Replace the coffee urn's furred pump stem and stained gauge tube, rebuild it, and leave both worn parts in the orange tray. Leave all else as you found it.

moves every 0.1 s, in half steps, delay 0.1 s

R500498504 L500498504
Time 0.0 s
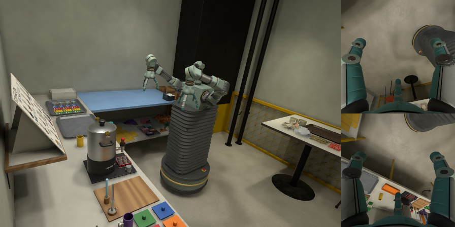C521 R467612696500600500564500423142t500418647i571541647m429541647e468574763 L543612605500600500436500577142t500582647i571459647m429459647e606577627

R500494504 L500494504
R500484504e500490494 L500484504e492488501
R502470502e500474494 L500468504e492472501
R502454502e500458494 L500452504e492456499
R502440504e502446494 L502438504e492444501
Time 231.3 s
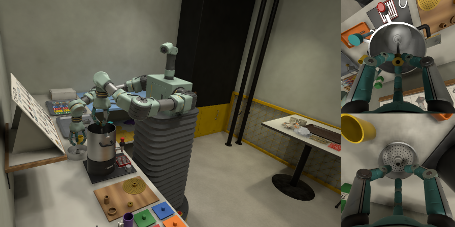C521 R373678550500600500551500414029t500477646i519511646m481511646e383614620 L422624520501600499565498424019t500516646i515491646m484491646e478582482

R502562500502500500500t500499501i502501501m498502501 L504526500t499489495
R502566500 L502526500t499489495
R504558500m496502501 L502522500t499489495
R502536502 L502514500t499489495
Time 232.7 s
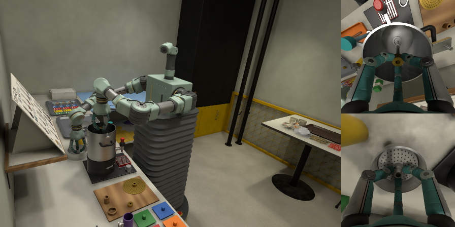C521 R373691550500600500551500414020t500483647i516509647m484510647e386621619 L422633520501600499565498424018t500516646i515491646m484491646e478589482

Rt500506500i495498500m504497500 L502572500t498486493
Rt500501500i495497500m505498500 L504574500t498486493
Rt500504498i496497498m504498498 L504568500t498486493
R504494500t500510494i488493492m512493493 L504556500t498486493
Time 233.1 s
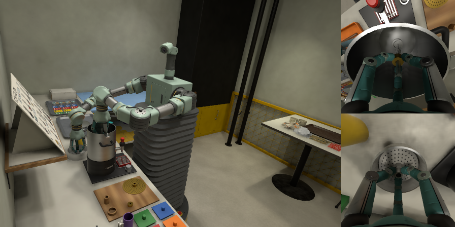C521 R373690550500600500551500414014t500486647i513507648m486508647e386621619 L422645520501600499565498424018t500516646i515491646m484491646e479597482

R502482500t500517491i481489487m518489488 L502542500t498486493
R502464500t500517491i480489487m520489487 L502528500t498486493
R502448500 Lt498486493
R502444502 L504504500t498486493i483507491
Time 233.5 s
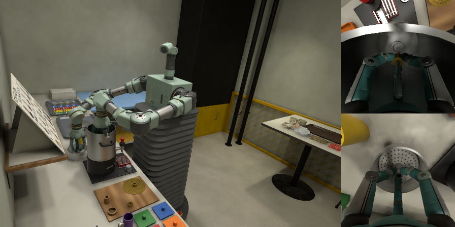C521 R373687550500600500551500414011t500488646i512507646m487507646e385619619 L422651520501600499565498424018t500516646i515491646m484490646e480601482

R504458502t500515492i481488487 Lt498486493
R502474502 Lt498486493
Lt498486493
Lt498486493
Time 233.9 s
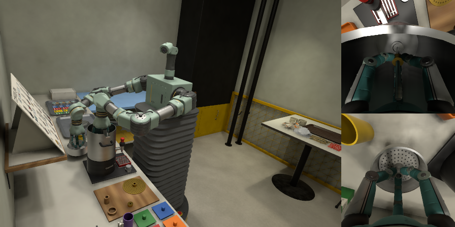C521 R373682550500600500551500414011t500488646i512507646m487507646e384616620 L422651520501600499565498424018t500516646i515491646m484490646e480601482

Lt498486493
Lt498487494m520512488
Lt499494497i492503496m510506495
Lt500501500i500500501m500500501
Lt500502500i501499500m499499500
Lt500503500i502499500m498499500
Lt500503500i503498499m497498499
Lt500507500i506496500m494497500
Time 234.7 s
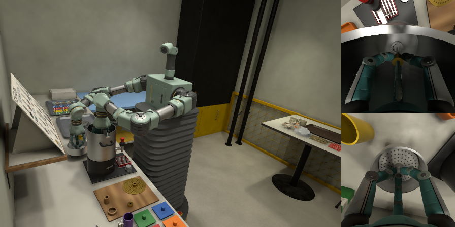C521 R373682550500600500551500414011t500488646i512507646m487507646e384616619 L422651520501600499565498424024t500519646i517490646m482489646e480601482

Li506497500
Lt500505500m497499500
hold
hold
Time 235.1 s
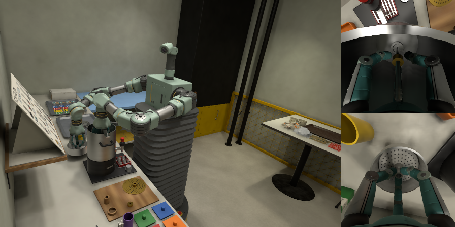C521 R373682550500600500551500414011t500488646i512507646m487507646e384616619 L422651520501600499565498424036t500526646i523487646m477487646e480601482

R502488500
R502472500
R504440500 L502488502
R504404500 L504476502
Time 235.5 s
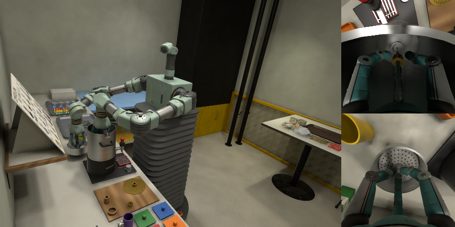C521 R373679550500600500551500414011t500488646i512507646m487507646e383614620 L422651519501600499565498424036t500526646i523487646m477487646e480601482

R504368500498498500500 L504444502
R502342500 L504410500
R502328502500496500500 L504378500
R504322502500494500500 L506360500
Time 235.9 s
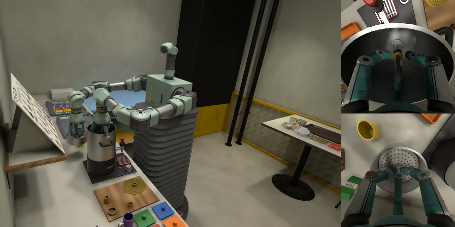C521 R373656550500600500552500414011t500488646i512507646m487507646e380601621 L422640519501600499565498424036t500526646i523487646m477487646e479593482

R504322500 L521372490
R506322500500494500500 L546402474
R515336493 L583442453
R535358481500494500500i480489487 L617470433e601498428
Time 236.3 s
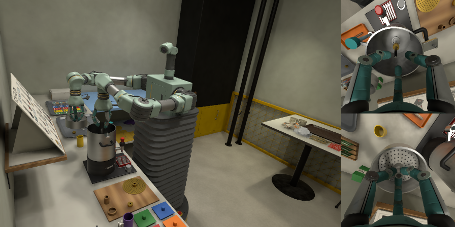C521 R373628550500600499555499416011t500488646i512507646m487507646e379582619 L427622516501600499565498424036t500526646i523487646m477487646e483580478

R565394461 L642490419
R596430442500494500500 L654498414
R620462424 L656512414
R636482415500494500500 L652528416502500500500
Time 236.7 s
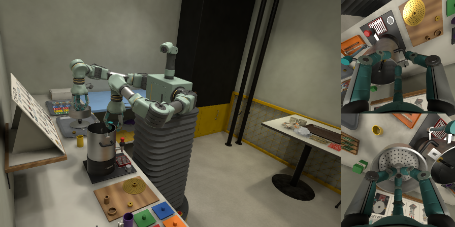C521 R386615542500600499557500418011t500488646i512507646m487507646e382573610 L450622503500600499565499424036t500526646i523487646m477487646e505582465

R645492410 L640558423
R649496410500496500500e549514378 L625590432
R640500417500496500500 L598620448
R623506428 L569646462500500500500
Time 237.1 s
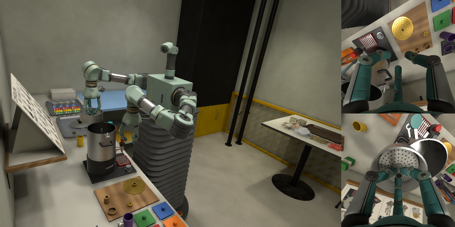C521 R409614527500600500559500419011t500488646i512507646m487507646e389574592 L471634491500600500565500424036t500526646i523487646m477487646e531591459

R588516447 L541660481
R554528470 L519670492
R525528488 L508668501
L502658504
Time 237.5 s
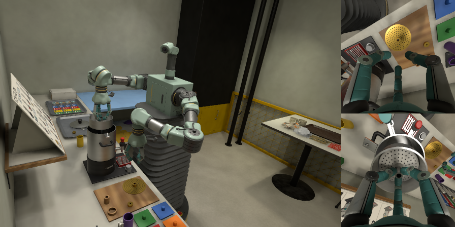C521 R421618520500600500559500420011t500488646i512507646m487507646e394577582 L476661488500600500565500424037t500526646i523487646m477487646e540607461

L502630504
L502596504
L502558502
hold
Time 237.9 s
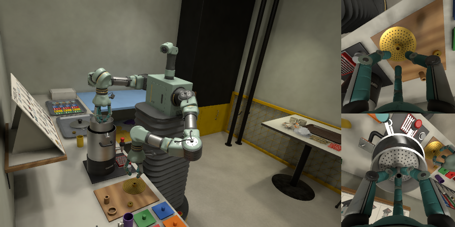C521 R421619520500600500560500420011t500488646i512507646m487507646e394578582 L477680488500600500565500424037t500526646i523487646m477487646e542617464

hold
hold
hold
hold
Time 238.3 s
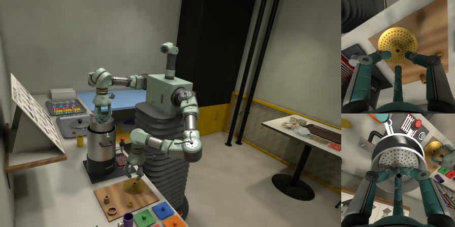C521 R421619520500600500560500420011t500488646i512507646m487507646e394578582 L476681488500600500565500424037t500526646i523487646m477487646e542617464

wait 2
R500496506 L498496504
R498498506 L498496506
L496496506
R498498506
hold
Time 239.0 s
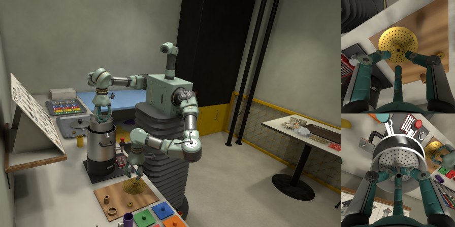C521 R421619520500600500560500420011t500488646i512507646m487507646e394579582 L476681488500600500565500424037t500526646i523487646m477487646e542618464

hold
hold
R502506504t500514493m520489487 L502512502
R502514504500500498500 L502528502
R502520504 L504552502
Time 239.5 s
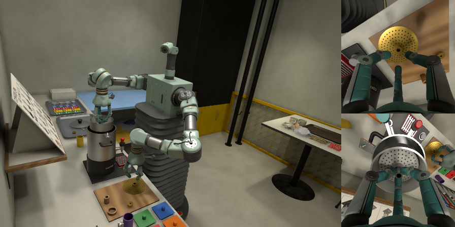C521 R421620520500600500560500420011t500488646i512507646m487507646e394579583 L476683488500600500565500424037t500526646i523487646m477487646e542618465

R500520504 L502566502
L502564504
L502550504
L502528504
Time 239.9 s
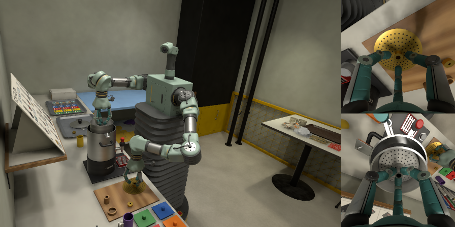C521 R421623520501600500559499420011t500488646i512507646m487507646e393582583 L476693488500600500565500424037t500526646i523487646m477487646e542624467

hold
L500502502
hold
hold
hold
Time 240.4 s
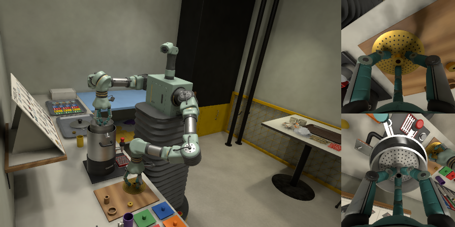C521 R421623520501600500560499420011t500488646i512507646m487507646e393582583 L476695488500600500565500424037t500526646i523487646m477487646e543625467

R500510502t500514493m519490488 Lt500496500i496502500m503502500
R502526504
R502550504t500513493i481490488m518491489 Lt500496500m503502500
R500564504 Lt500496500i496502500m504502500
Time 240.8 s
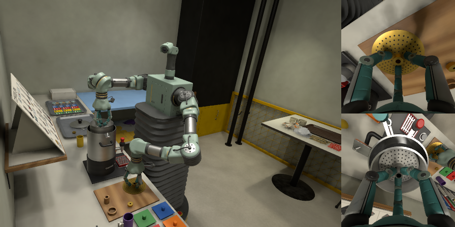C521 R421627520501600500560499420011t500488646i512507646m487507646e393585583 L476695488500600500565500424030t500522646i520489646m480489646e543625467

R500570504i482490488 Lt500496500i496502500
R500566502 Lt500496500m504502500
R500550504 Lt500496500i496502500m504502500
R500532502t500512494 L500494502t500496500i496502500
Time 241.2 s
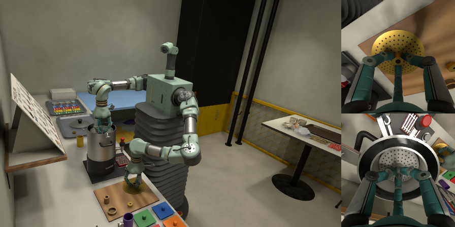C521 R421638520501600500560499420011t500488646i512507646m487507646e393593583 L476695488500600500565500424021t500518646i516490646m483490646e543625467

R500516504 L500482502t500501500i499501500m501501500
L500466502t500496498i494504497m506504497
L500450502t500490495i488507493m513507493
L500444504t500486493i483510490m518510490
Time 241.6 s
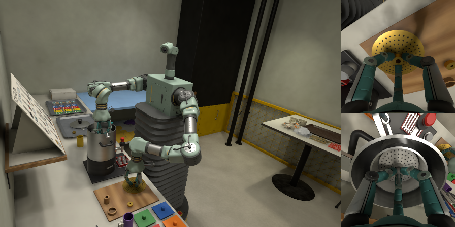C521 R421640520501600500560499420011t500488646i512507646m487507646e393594584 L476691488500600500565500424018t500517646i515492646m484491646e543623467

L500456504m517509490
Li484508491
hold
Lm516510491
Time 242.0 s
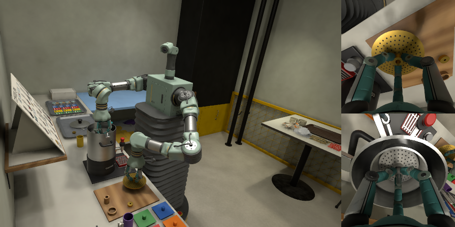C521 R421640520501600500560499420011t500488646i512507646m487507646e393594584 L476686488500600500565500424017t500516645i514492646m485491646e542620466

hold
hold
Rt500506497i491495495m509495495 L500482502
Rt500501500i499500500m501500500 L500464502
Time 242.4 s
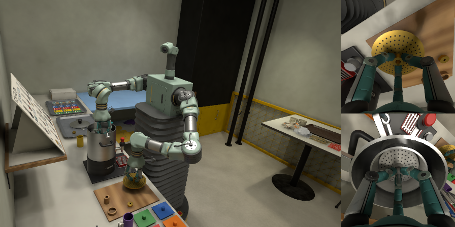C521 R421640520501600500560499420012t500488646i512507646m487507646e393594584 L476686488500600500565500424017t500516645i514492646m485491646e542620465

Rt500498500i501501500m499501500 L500428502
R500496504t500497500i502501500m498501500 L500394502
R500486504t500496499i503501499m497501499 L500362502
R500468504t500491500i507504500m493504500 L500342502
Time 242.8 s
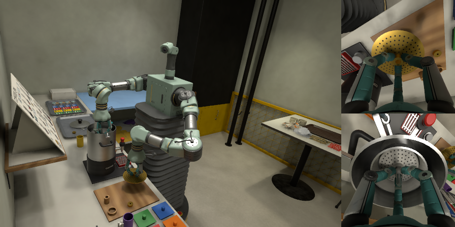C521 R421640520501600500560499420017t500485646i515509646m485509646e393594584 L476672488500600500565500424017t500516645i514492646m485491646e542613463

R500434502t500485500i512507500m487507500 L500330502
R498406506i510506500m490506500 L500326504
R492400521i506504500m494503500 L495326508
R477412542 L483332515
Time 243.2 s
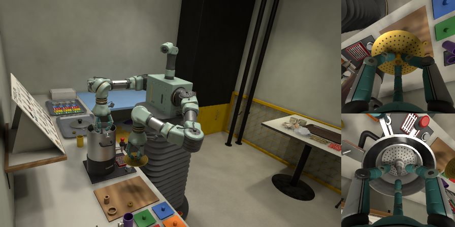C521 R421628521501600500560499420043t500470646i525515646m474515646e393585584 L476645488500600500565500424017t500516645i514492646m485491646e539598459

R454444578500502500500 L452348532
R432470610 L422372548
R416488633e442504631 L389410569
R407496646500504500500e445508649 L370446580
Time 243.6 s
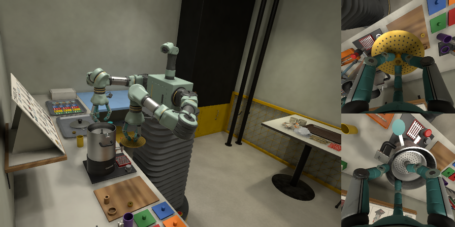C521 R412621535500600499559499419044t500470646i526515646m474515646e385581598 L466623494500600500565500424017t500516645i514492646m485491646e523585460

R407498650e454512658 L358476587
R408498652500506500500 L356488588i484507491m516511490
R410496652 L356496588
R410498652502506500500 L358498585498498502500
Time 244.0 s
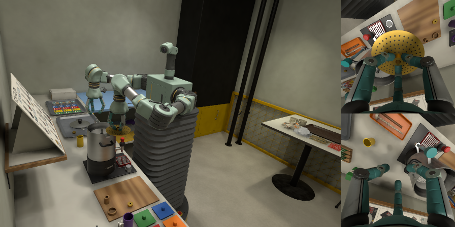C521 R396621559501600499557499418044t500470646i526515646m474515646e378582625 L442620508501600500565500424017t500516645i514492646m485492646e497582469

R410496652 L374504576
R409498650502506502500 L395512564
R409496650500506502500 L431522544
R409498648500506500500 L464530525
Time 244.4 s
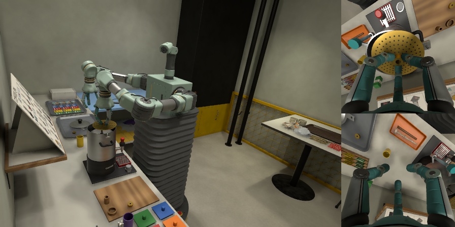C521 R380621583500600499554499416044t500470646i526515646m474515646e380581651 L423622519501600499566499425017t500516645i514492646m484492646e479581481

R409496648500506500500 L487522509
R411496647 L498512500
R409496648502506502500
R409498650502506502500
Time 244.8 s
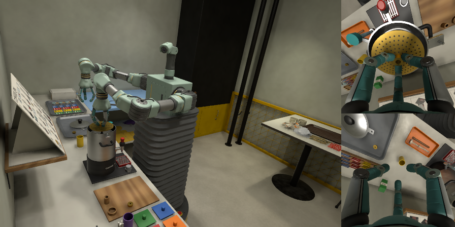C521 R365621607501600499552499415044t500470646i526515646m474515646e387581672 L421625520500600499566499425017t500516645i514492646m484492646e478583482

R409498650502506502500
R409500650502506502500
R409508648
R411522643500506502500
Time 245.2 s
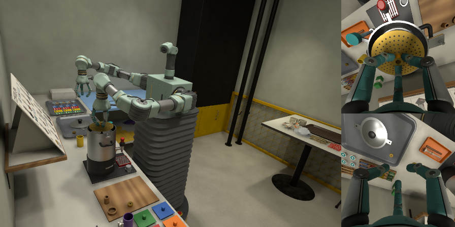C521 R349622631501600499549499413044t500470646i526515646m474515646e394581684 L421625520500600499566499425017t500516645i514492646m484492646e478583482

R418548637
R426574626500506502500
R438606605
R452632582502504502500
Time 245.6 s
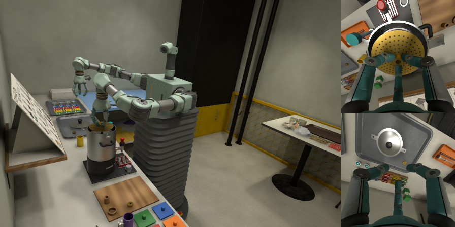C521 R336632652501600499546499411044t500470646i526515646m474515646e397584688 L421625520500600499566499425017t500516645i514492646m484492646e478584482

R468652553502504502500
R482660531
R493658515
R500646506
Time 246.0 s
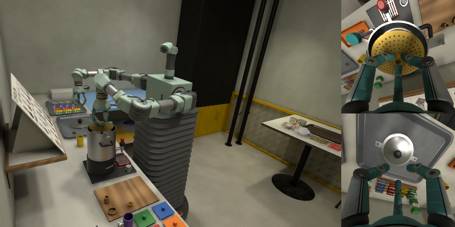C521 R332658659501600500545499411044t500470646i526515646m474515646e396590688 L421625520500600499566499425017t500516645i514492646m484492646e478584482

R504614502
R504578500 Lt500489495m517509490
R504540500
hold
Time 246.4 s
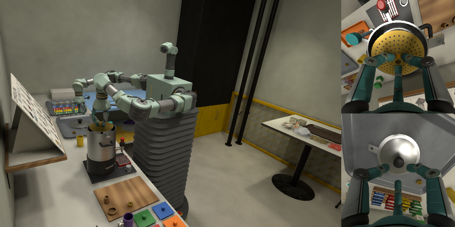C521 R332674660500600500545500411044t500470646i526515646m474515646e395594685 L421625520500600499566499425017t500516646i514492646m485492646e478584482

R504502500
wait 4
R504496498 L504498500
R506494496 L506498498
hold
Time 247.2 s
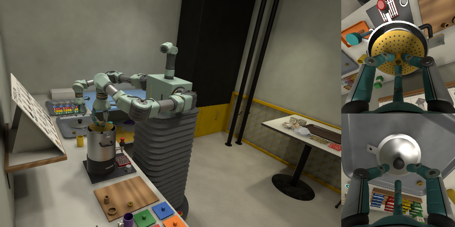C521 R332675660500600500545500411044t500470646i526515646m474515646e395595685 L421625520500600499566499425017t500516646i514492646m485492646e478584482

hold
hold
hold
R502512500t500498500i502501500m498502500 L504508502500502498500
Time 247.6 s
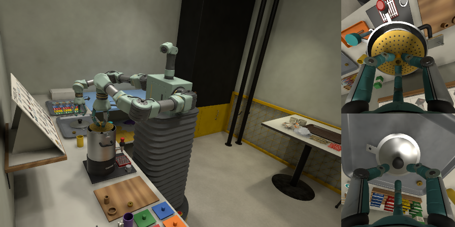C521 R332675659500600500545500411044t500470646i526515646m474515646e395595685 L422625520500600499566499425017t500516646i514492646m485492646e478584482

R502528500 L504518502
R504552500500502500500i502501500 L504524502
R504566500e486526473 L504522500
R504564498
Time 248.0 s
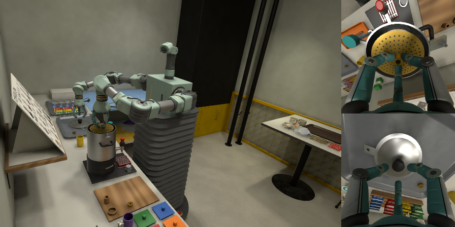C521 R332682659500600500544500410048t500468646i528516646m472516646e394597684 L422629520501600499565499424017t500516646i514492646m485492646e478586482

R504550500 L504506500
R504526500
R504510500
hold
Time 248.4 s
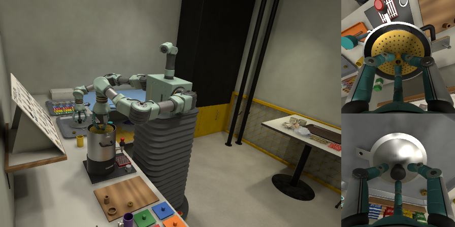C521 R332688659500600500544499410049t500468646i528516646m472517646e393600681 L422630520501600499565499424017t500516646i514492646m485492646e478587482

hold
hold
Rt500505500i496498500m503498500 L504510500t499487494i483508491m519511488
L504524500t499487493i482508490
Rt500505500i496498500m503498500 L504532500t499487494
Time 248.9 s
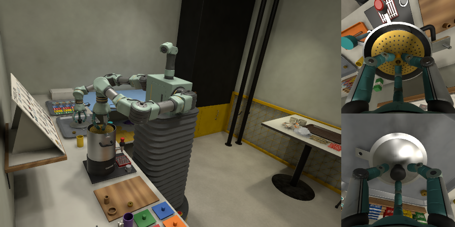C521 R332689659500600500544500410043t500471646i525515646m474515646e393600681 L422632520501600499565499424017t500516646i514492646m485492646e478588482

Rt500505500i496497500m503498500 L502528500t499487494
Rt500505500i496497500m503498500 L502516500
Rt500505500m503498500
Rt500499500i496498500m503498500
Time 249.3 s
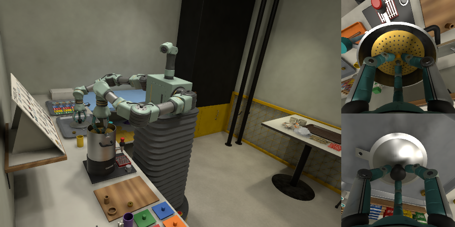C521 R332688659500600500544500410035t500476647i522513647m477513646e393600681 L422635520501600499565499424017t500516646i514492646m485492646e479590482

Rt500499500i501500500m503498501
Ri501500500m504498501 L504500500
R502494500t500505498i495497498m504498498
R502482500t500510496i488493495m509495495
R504466500t500512496i486492494m511494494
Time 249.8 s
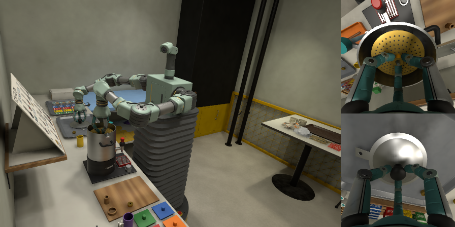C521 R332688659500600500544500410032t500476646i521512646m479512646e393600681 L422635520501600499565499424017t500516646i514492646m485492646e479590482

R504448500t500512495i485492493m513492493
R504442500t500512496
R504454500t500512495i485491492m514492493
Rt500514494i483490491m516491492
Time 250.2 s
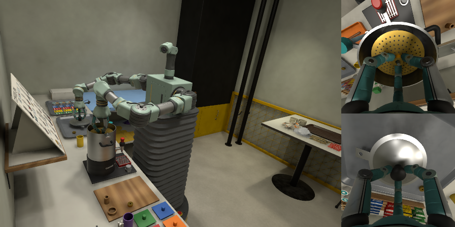C521 R332681659500600500544500410031t500477646i520512646m480512646e394596684 L422635520501600499565499424017t500516646i514492646m485492646e479590482

Rt500515494i481488490m518490491
Rt500516493i481488489m519489490
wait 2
R502478498 Lt499493497i491504496m510506495
R502458498 Lt500499500i499500500m501500500
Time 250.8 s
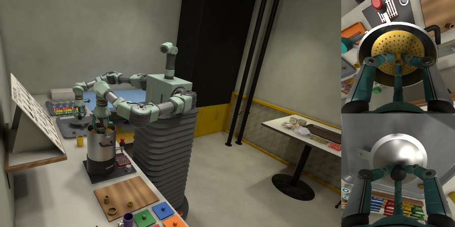C521 R332680659500600500544500410030t500477646i520512646m480512646e394596684 L422635520501600499565499424017t500516646i514492646m485492646e479590482

R502420500 Lt500502500i501499500m499499500
R504386500 L504498500t500503500i502499500m498499500
R504354500 L504488500t500504500i503498500m497499500
R508334495 L506470500t500507500i507496500m494497500
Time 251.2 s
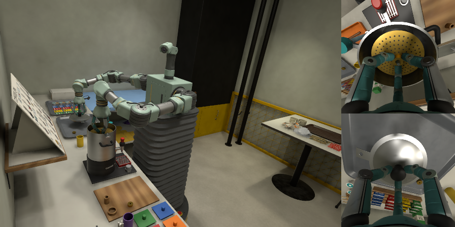C521 R332668659500600500544500410030t500477646i520512646m480512646e396591687 L422635520501600499565499424021t500519646i516491646m483491646e479590482

R513326487 L508438495i507496500m494496500
R520324474 L513416487t500505500
R531330457 L535424461i503499501m498498501
R543340436 L559446431
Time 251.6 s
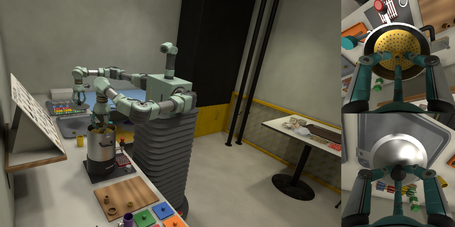C521 R333641657500600500544500410030t500477646i520512646m480512646e397585689 L423626519501600499565499424036t500525646i522487646m477487646e480582480

R559360411 L586472399
R572380390502500498500 L605486375
R582408373e475464458 L616496363
R590432365e472472454 L619498360
